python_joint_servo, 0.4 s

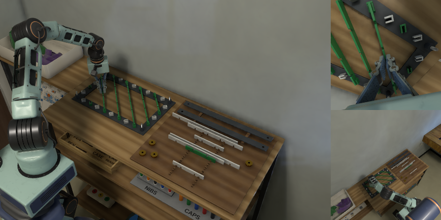R joints -43 51 -36 87 37 51 -50, 571 194 45, 4 3 -100, -70 71 -1, 4. Torso joints 331. Base. Camera -388 -826 1147, 61 41 -67, 55 -83 0
arm.servo_j([-0.751, 0.894, -0.634, 1.519, 0.654, 0.898, -0.879])
arm.gripper.move(0.004)
torso.move(0.331)
base.move(0.000, 0.000, 0.000)

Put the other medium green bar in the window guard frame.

arm.servo_j([-0.745, 0.929, -0.635, 1.475, 0.641, 0.937, -0.854])
arm.gripper.move(0.000)
